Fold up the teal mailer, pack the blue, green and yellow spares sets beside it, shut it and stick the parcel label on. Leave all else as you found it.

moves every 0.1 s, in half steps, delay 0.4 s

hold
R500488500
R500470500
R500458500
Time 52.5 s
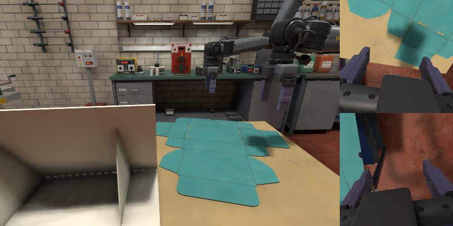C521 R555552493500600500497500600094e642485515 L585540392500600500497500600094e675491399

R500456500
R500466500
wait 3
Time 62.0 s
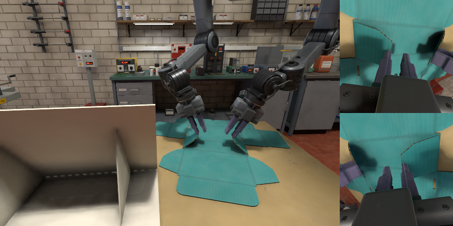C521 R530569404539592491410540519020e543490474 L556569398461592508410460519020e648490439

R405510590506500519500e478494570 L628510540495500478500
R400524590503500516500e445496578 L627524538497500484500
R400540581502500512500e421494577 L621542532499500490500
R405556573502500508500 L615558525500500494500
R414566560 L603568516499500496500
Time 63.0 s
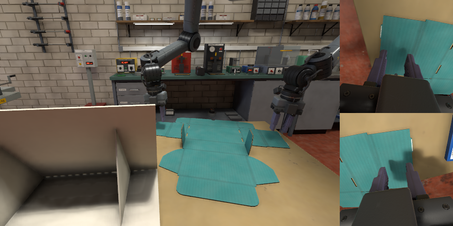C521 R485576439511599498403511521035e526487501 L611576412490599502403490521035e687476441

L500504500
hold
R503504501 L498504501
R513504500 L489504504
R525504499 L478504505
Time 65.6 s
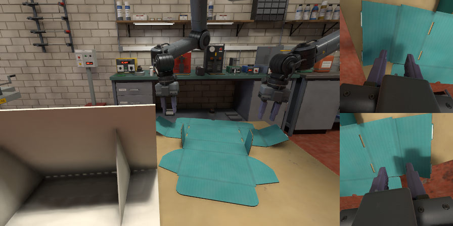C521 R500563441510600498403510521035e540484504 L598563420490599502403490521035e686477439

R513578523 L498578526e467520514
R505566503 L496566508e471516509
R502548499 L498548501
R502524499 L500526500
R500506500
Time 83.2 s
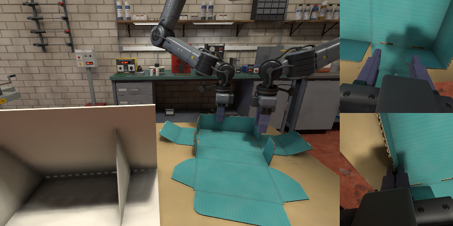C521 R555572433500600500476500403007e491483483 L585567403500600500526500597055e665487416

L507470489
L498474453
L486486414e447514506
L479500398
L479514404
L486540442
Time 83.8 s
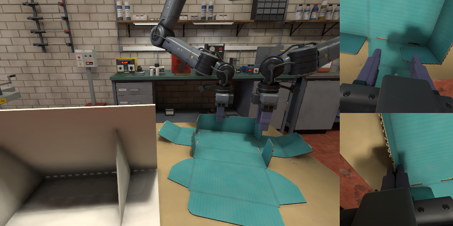C521 R555572433500600499475499403006e491483482 L586564402500600500526500597056e666487419

L493558479
L501558497
L503544501
L505522515501496502500
L506500525501492502500
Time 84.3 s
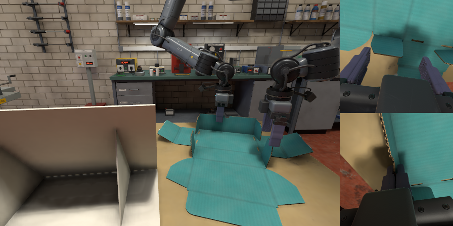C521 R555572432499600499474499403006e491483483 L581566380500600500526500597092e654489411

L508482531500494500500
L508472533
L509466537502500499500
L512466546502500499497
L513470557
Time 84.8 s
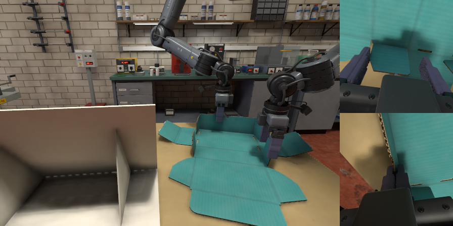C521 R555572433500600500476500403006e491483483 L582575381500600499523501597093e657488407

L516480564
L516492566
L516504566508500498486
L514516558
L514526552508502498494
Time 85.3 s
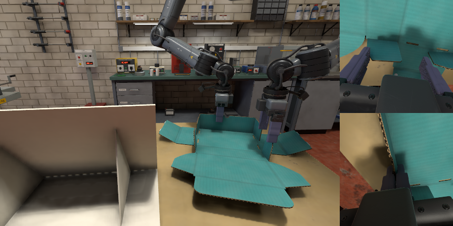C521 R555572433500600500477500403006e491483483 L584565389499600497521503598093e662488415

L513532542
L509534531
L507532517
L506530505506500500483
L506528498
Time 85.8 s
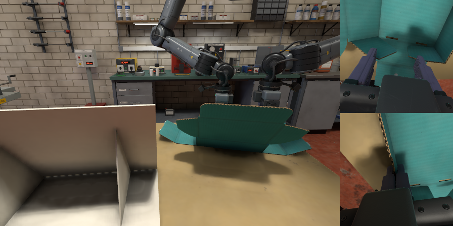C521 R555572433500600500477500403006e491483483 L586563402500600497522503598071e668486418

hold
hold
hold
hold
L498500492
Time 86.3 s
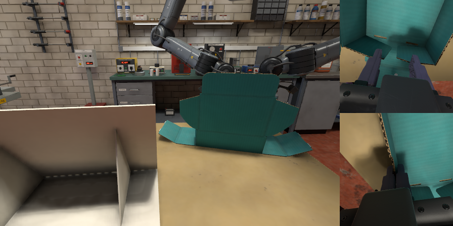C521 R555572433500600500475500403006e491483483 L587566406499600497522503598052e670485414

L492486481504500499540
L488474476
R500500500 L491468478
L493462477
L493462479
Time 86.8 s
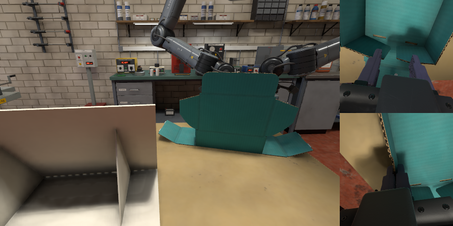C521 R555572433500600500475500403006e491483483 L587566405500600499522501598053e669486417

L496476489
hold
hold
hold
hold
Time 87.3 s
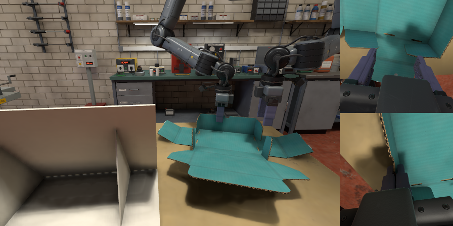C521 R555572433500600499474499403006e491483483 L585556399500600500522500598079e660489431

hold
L492502475
L483504447
L475506420
L473512412
L480532435
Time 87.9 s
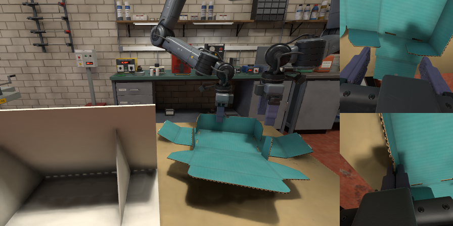C521 R555572433500600499474499403006e491483483 L585555398500600500522500598092e658489433

L491552471
L502562493
L504558507
L510522532500504500500
L515482556500508500500
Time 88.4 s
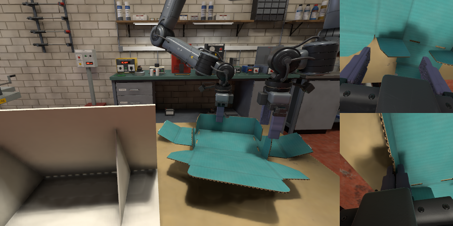C521 R555572433500600499474499403006e491483483 L579560380500600500522500598092e648491422

L517470562501506502500
L518476557500504500492
L517486553500502500500
L514496552502500499485
L516506545
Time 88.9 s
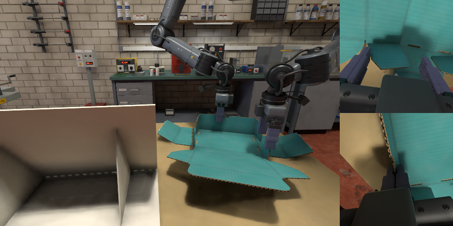C521 R555572433500600500475500403006e491483483 L581567385500600500525500597093e656489415

L512514540502500499479
L509520531
L507520523
L507518515
L504518507502500499482
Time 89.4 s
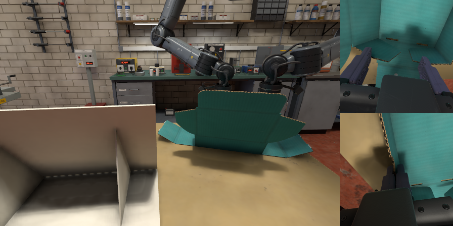C521 R555572433500600500475500403006e491483483 L584564398500600499526501597081e664488421

hold
hold
hold
hold
hold
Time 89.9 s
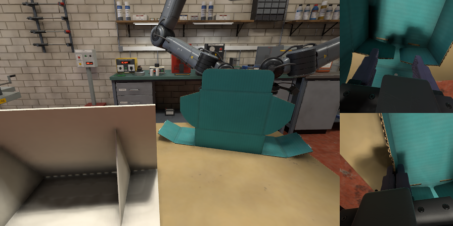C521 R555572432500600500474500403006e491483483 L585566403500600499526501596057e667487417

R500500506502498499520
hold
hold
hold
hold
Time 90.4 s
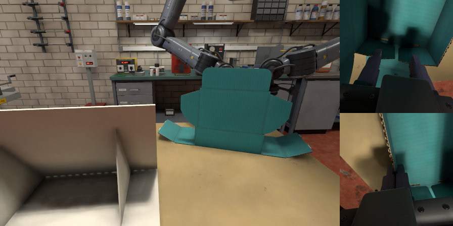C521 R555572432500600500474500404006e492483483 L586567404500600500526500596053e667487418

hold
hold
hold
R498488501
R492468502
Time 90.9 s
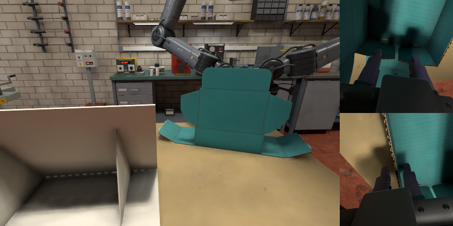C521 R555572433500600500474500403026e492483483 L586567404500600500526500596053e667487418

R476454505499508496474
R454444508501522491500
R430454511503540484500
R414478514504556478500
R405496513503564476500
R405500511502566474500
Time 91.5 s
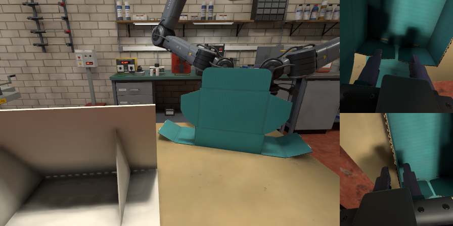C521 R553566433501600500472500404026e492482488 L586567404500600500526501596053e667487418

R404504509502568474500
R401510506503568476500
R399520500502568479500
R396528495500570481500
R393534491498570482500
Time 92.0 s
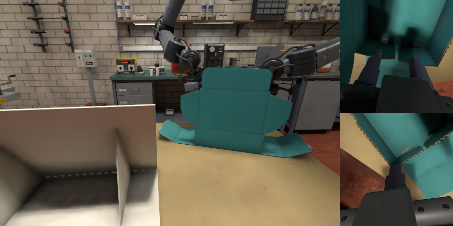C521 R530560435521598497429513430000e491474509 L586567404500600499526501597053e667487418

R392536490498570482500
R407544489501562483500
R432556490499550484500
R464560490498532486500
R492550496500514492500
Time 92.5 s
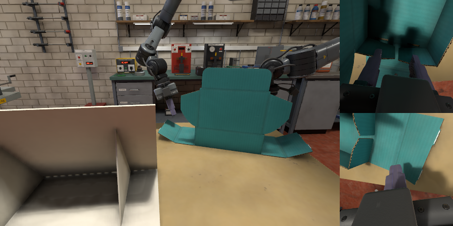C521 R501566434534592479406532488000e488469515 L586567404500600499526501597053e667487418

R515530493498504488500
R535510491493500477500
R541484489491498469500
R536462493492498469500
R534454489492500473500
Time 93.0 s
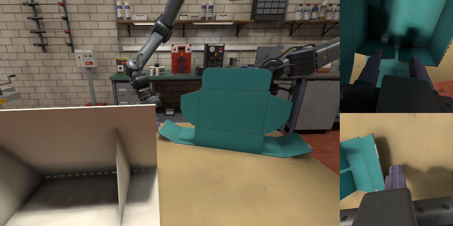C521 R486580432535587465414545524000e491475508 L586567404500600499526501597053e667487418

R543460489494500481500
R546486488496500489500
R537524491498500494500
R527546494
R515546495
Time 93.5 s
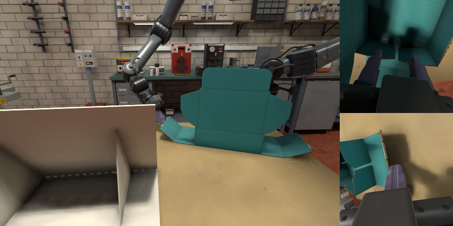C521 R495575429556572459428566520000e489477503 L586567404500600499526501597053e667487418

R513522496
R518484497
R525462494502498499540
R533454492504496499540
R534456489506494498540
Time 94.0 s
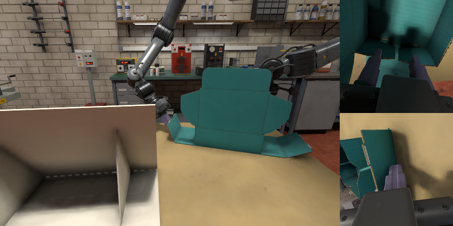C521 R503579427559569458432571519000e492480498 L586567404500600499526501597053e667487418

R533464492508492498540
R534472489509490495540
R541476489509490495540
R544480486510490497500
R546488486510490497500
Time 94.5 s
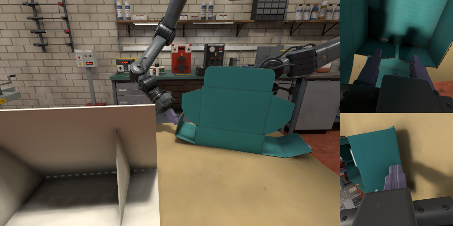C521 R509571425561570462431570519006e494478504 L585566403500600499526501597055e667487418

R546496486510490497500e492506475
R545500488510490497500e490506474
R545502488505496503500e505506488
R548504487499504509500e528506514
R543506491496508522500
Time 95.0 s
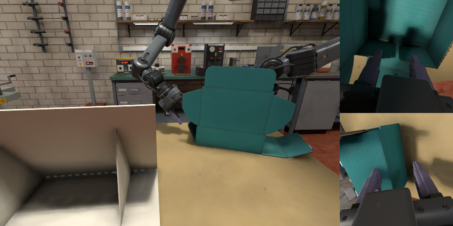C521 R520565422566571474432571519060e494480501 L585566403500600499526501597053e667487418

R529512493498510542500
R515514495500510552500
R509514495498510553500
R505514494498508553500
R501516496496506547500
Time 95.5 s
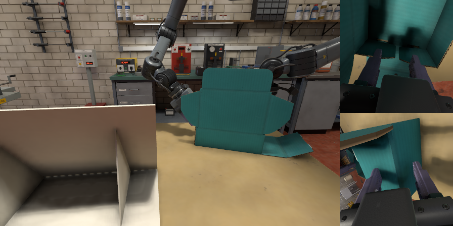C521 R532565419561576477426565520060e497481501 L585566403500600499526501597053e667487418

R499516496494506542500
R497516497493504540496
R495526497487504538500
R488534495479502534484
R482534497477500528500
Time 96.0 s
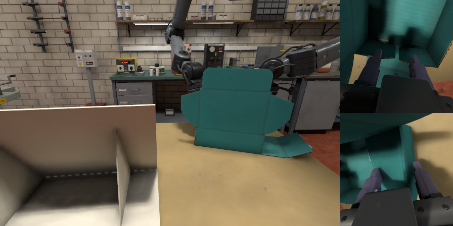C521 R535569417518594471407525525060e507479512 L585566403500600499526501597053e667487418

R479528498477500522466
R475518501483500518500
R481510506492500513461
R485508507
R489508505
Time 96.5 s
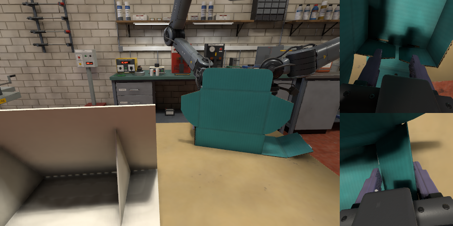C521 R533576416488590458404500527053e506481508 L585566403500600499526501596053e667487418

hold
hold
hold
hold
R489514505503502510507
